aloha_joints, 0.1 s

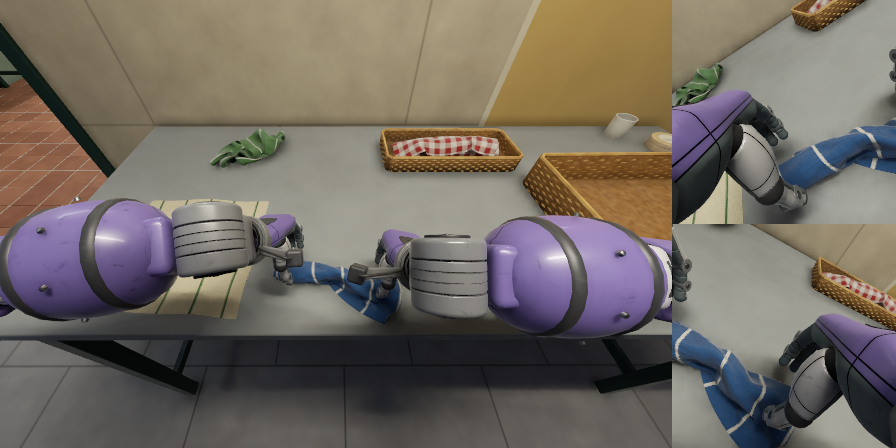R joints 93 46 -86 139 28 -93 100, 416 -82 52, 2 13 -99, 99 -15 0, 52, tips 15 14 124, 21 80 125, 4 81 125, -12 82 122. L joints 90 49 -79 133 33 -79 81, 445 80 56, -1 -13 -99, -100 9 0, 62, tips 15 -8 125, 21 -85 125, 4 -85 125, -13 -86 122. Torso joints 383. Base. Head 0 49. Camera 179 0 460, 66 0 -75, 0 -100 0
[1.572, 0.860, -1.382, 2.323, 0.574, -1.381, 1.411, 0.65, 0.015, -0.008, 0.125, 0.021, -0.085, 0.125, 0.004, -0.085, 0.125, -0.013, -0.086, 0.122, 1.619, 0.795, -1.509, 2.420, 0.485, -1.624, 1.753, 0.55, 0.015, 0.014, 0.124, 0.021, 0.080, 0.125, 0.004, 0.081, 0.125, -0.012, 0.082, 0.122, 0.383, 0.000, 0.000, 0.000, 0.001, 0.850]

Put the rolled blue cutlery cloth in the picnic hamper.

[1.548, 0.835, -1.400, 2.302, 0.534, -1.369, 1.415, 0.65, 0.015, -0.008, 0.124, 0.021, -0.085, 0.125, 0.004, -0.085, 0.125, -0.013, -0.086, 0.122, 1.608, 0.777, -1.546, 2.407, 0.446, -1.629, 1.789, 0.56, 0.015, 0.013, 0.124, 0.021, 0.081, 0.125, 0.004, 0.082, 0.125, -0.012, 0.082, 0.122, 0.384, 0.000, 0.000, 0.000, 0.002, 0.849]
